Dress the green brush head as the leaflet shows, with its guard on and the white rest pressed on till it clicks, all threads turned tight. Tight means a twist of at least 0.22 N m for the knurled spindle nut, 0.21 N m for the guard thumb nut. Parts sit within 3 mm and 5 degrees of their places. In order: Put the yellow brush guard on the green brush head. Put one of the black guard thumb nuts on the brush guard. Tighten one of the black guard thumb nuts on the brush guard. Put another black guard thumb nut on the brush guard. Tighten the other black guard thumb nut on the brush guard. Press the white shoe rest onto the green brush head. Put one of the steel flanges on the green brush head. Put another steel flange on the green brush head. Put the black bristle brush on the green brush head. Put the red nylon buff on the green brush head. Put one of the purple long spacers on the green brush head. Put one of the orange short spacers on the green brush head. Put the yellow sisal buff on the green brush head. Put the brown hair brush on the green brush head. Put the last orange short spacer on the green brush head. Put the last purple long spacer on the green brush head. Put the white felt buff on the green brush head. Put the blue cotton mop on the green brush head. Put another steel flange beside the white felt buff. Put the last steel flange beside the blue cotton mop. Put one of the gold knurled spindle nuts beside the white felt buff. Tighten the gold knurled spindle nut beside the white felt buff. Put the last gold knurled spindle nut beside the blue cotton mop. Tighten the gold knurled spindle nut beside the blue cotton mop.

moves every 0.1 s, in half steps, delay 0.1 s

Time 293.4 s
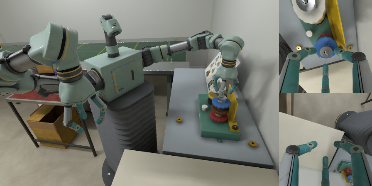C533 R451585344500600500545500589052t500466646i530517646m471517646e387551360 L594627432500600500600500495054t500535646i531483646m469482646e587582502

L407488524500502500500e502508510
L389522530e507530511
L385538532502502501500
L388550529502502501500
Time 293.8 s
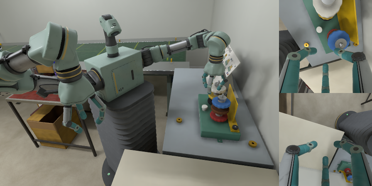C533 R451585345500600500545500589052t500466646i530517646m471517646e387551360 L578625436501600500600499493054t500535646i531483646m470483646e587580504

L393562529
L404576525
L416588524499502502500
L429600520
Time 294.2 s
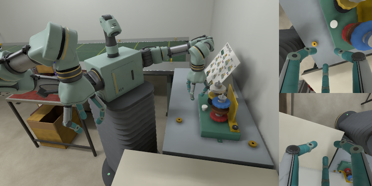C533 R451585344500600500545500589052t500466646i530517646m471517646e387551360 L560637440501600500600499493054t500535646i531483646m470483646e588588503

L439606517
L449612515500502503500
L453612513
L459602512500502500500
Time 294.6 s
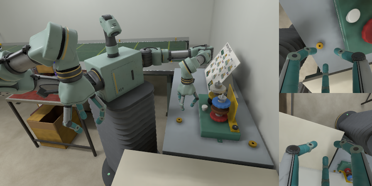C533 R451585344500600500545500589052t500466646i530517646m471517646e387551360 L549656443500600500600500491054t500535646i531483646m470483646e589601500

L464588512500502500500
L475562508
L484542507
L491522505
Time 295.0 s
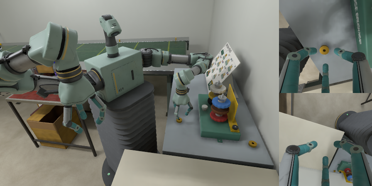C533 R451585344500600500545500589052t500466646i530517646m471517646e387551360 L543671444500600500600500490054t500535646i531483646m470483646e588612498

L495514503
hold
hold
hold
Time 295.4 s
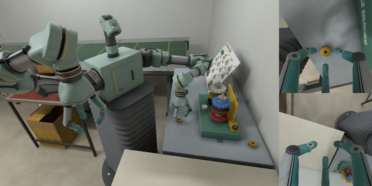C533 R451585344500600500545500589052t500466646i530517646m471517646e387551360 L543674444500600500600500490054t500535646i531483646m470483646e588615498

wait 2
L499512502
L499528502
L499538502
L499534502t500497500i497501500m503502500
L499526502t500489500i490505500m510506500
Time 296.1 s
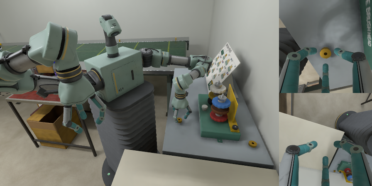C533 R451585344500600500545500589052t500466646i530517646m471517646e387551360 L542678444500600500600500490054t500535646i531483646m470483646e587618498

L499516502t500489500i490505500m510506500
L500508503t500489500i490506500m510506500
Lt500498500i497502499m503502499
Lt500495498i494504497m507504497
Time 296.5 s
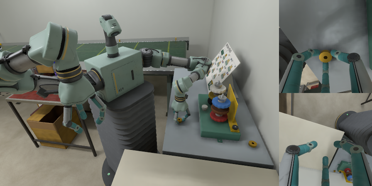C533 R451585344500600500545500589052t500466646i530517646m471517646e387551360 L542682444500600500600500490032t500524646i521488647m479488647e587620498

Lt500491496i489507494m513507493
Lt500489495i486508493m515509492
Lt500491496i489506495m512507494
L499498502t500493497i491505496m509505496
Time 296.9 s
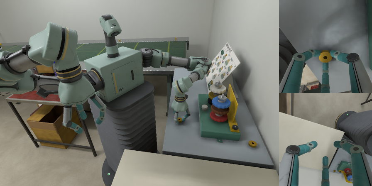C533 R451585344500600500545500589052t500466646i530517646m471517646e387551360 L543682444500600500600500490029t500522646i520489645m480489645e587620498

L499494502
L500476503m509506496
L506452505
L522426511
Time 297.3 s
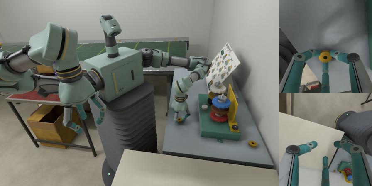C533 R451585344500600500545500589052t500466646i530517646m471517646e387551360 L543681444500600501600500490029t500523646i520489646m480489645e587620498

L538410516
L553400521500498500500t500491496i489505495m511506495
L563396524t500490496i487506495m512507495
L569398526t500489495i486507493m514508493
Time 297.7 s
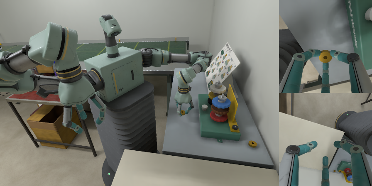C533 R451585344500600500545500589052t500466646i530517646m471517646e387551360 L548667446500600500600500491029t500522646i520489646m480489646e589610504

L575400528500498500500
L580406529
L584410530500498500500
L587416533500498500500
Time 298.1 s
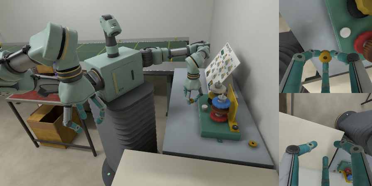C533 R451585345500600500545500589052t500466646i530517646m471517646e387551360 L562649451500600500600500492029t500522645i520488645m480489646e588598515

L591420534
L594424536
L596426535501498498500
L596426535
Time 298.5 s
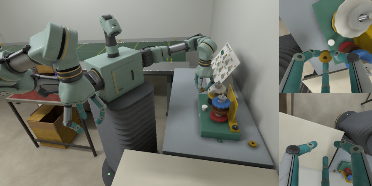C533 R451585345500600500545500589052t500466646i530517646m471517646e387551360 L578635457499600500600501493029t500522645i520488645m480489646e586591525

L593426535
L584434530500498497500
L569444526
L549458519
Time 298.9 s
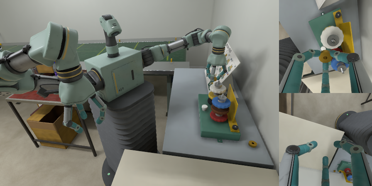C533 R451585345500600500545500589052t500466646i530517646m471517646e387551360 L595623463499600500600501494029t500522645i520488645m480489646e584584529

L533470514
L519482508
L510488503500500500500
L503492503
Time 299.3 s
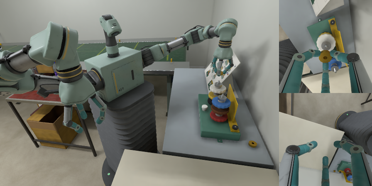C533 R451585345500600500545500589052t500466646i530517646m471517646e387551360 L602617465500600500600500495029t500522645i520488645m480489646e583581530

hold
hold
hold
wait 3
L497522500
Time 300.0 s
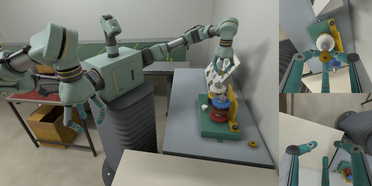C533 R451585345500600500545500589052t500466646i530517646m471517646e387551360 L603617466500600500600500494029t500522645i520488645m480489646e583580530

L497542500500498500500
L497550500
L497540500
L497528500
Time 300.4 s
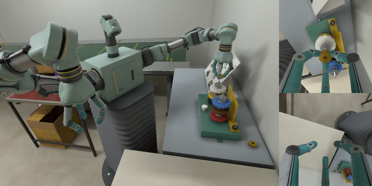C533 R451585345500600500545500589052t500466646i530517646m471517646e387551360 L603624465500600500600500495029t500522645i520488645m480489646e584584530

L497518500
L497510500
L499508502
L499510502
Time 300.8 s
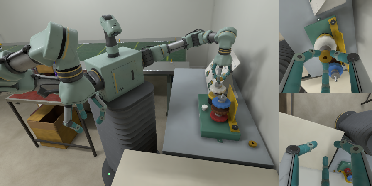C533 R451585345500600500545500589052t500466646i530517646m471517646e387551360 L603628465500600500600500495029t500522645i520488645m480489646e584586531

L499514502
L497514500
L497512503
L497506503
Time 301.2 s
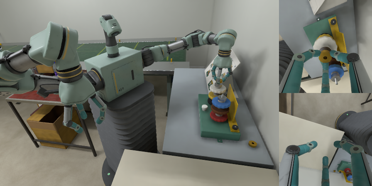C533 R451585345500600500545500589052t500466646i530517646m471517646e387551360 L603630465500600500600500495029t500522645i520488645m480489646e584588531

hold
hold
L499500502500542500500
L499500502500586500500
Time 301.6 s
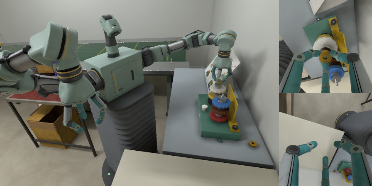C533 R451585345500600500545500589052t500466646i530517646m471517646e387551360 L603631465500600500600500494029t500522645i520488645m480489645e584588532

L497500500500616500500i487509494
L497500500500624500500
L499500502500626500500
L499498502500626500500
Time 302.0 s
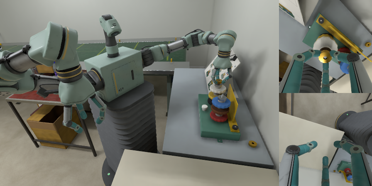C533 R451585345500600500545500589052t500466646i530517646m471517646e387551360 L603631465500600500574500433028t500522645i520488645m480489645e584587532

L499500502498626499500
L499500502498626499500
L499500502500626500500
L499500502500620500500
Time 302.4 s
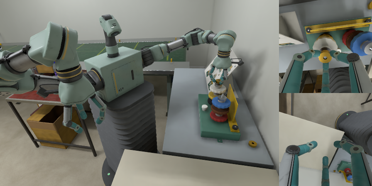C533 R451585345500600500545500589052t500466646i530517646m471517646e387551360 L602631465500600500507500400028t500522645i520488645m480489645e583585532

L500500500500584500500
hold
hold
hold
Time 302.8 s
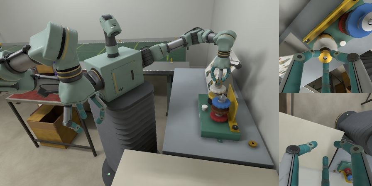C533 R451585345500600500545500589052t500466646i530517646m471517646e387551360 L602631465500600500462500408028t500522645i519488645m480489645e583583532

Li488509494m515507494
Lt500492497i491507496m512505495
L499494502t500497499i497503499m504502499
L499488502t500501500i501500500m499500500
L497474500t500502500i502499500m498499500e498480493
L487460500500498500500t500503500i503498500m498499500
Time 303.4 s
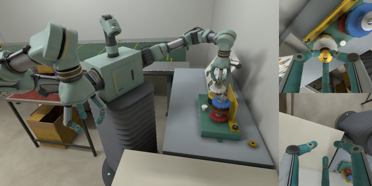C533 R451585345500600500545500589052t500466646i530517646m471517646e387551360 L603631465500600500461500408031t500523646i520488646m479489646e583583532

L460454498500492500500t500504500i503498500m497498500
L429460495500486500500t500512500i510494500m491494500
L404472491500482500500t500520501i517491501m484490501
L397488490500480500500t500525501i522488501m478487501
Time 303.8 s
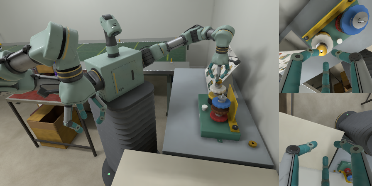C533 R451585345500600500545500589052t500466646i530517646m471517646e387551360 L597624465500600500465500406042t500529646i525485646m474486646e582579532

L405516492500482500500t500527500i524486500m476485500
L424540494500484500500t500524500i522487500m478487499
L450552498
L474548500
